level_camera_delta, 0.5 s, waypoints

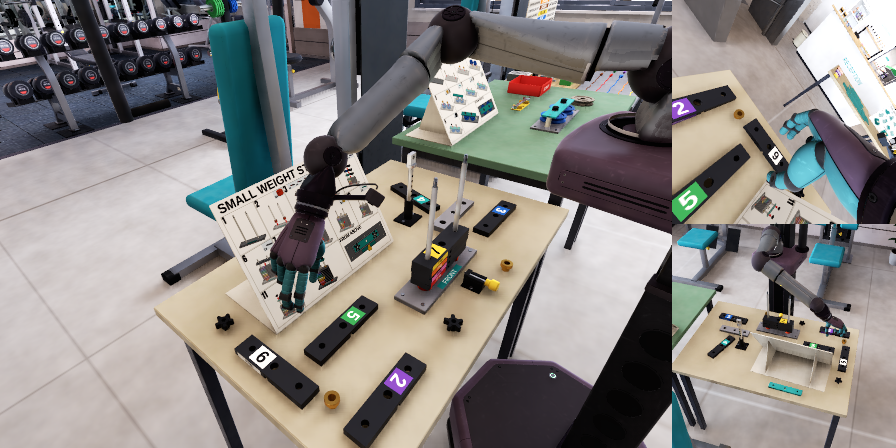R -81 476 502, -11 99 1, -35 -3 -94, 62, tips 15 9 124, 24 85 125, 6 85 125, -10 41 66, -21 40 59. Base. Camera 640, -3 56 83, 100 5 0

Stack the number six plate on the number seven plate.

R430593452500540502501t500500500i500500500m500501500r500500499l500500500 B500500500
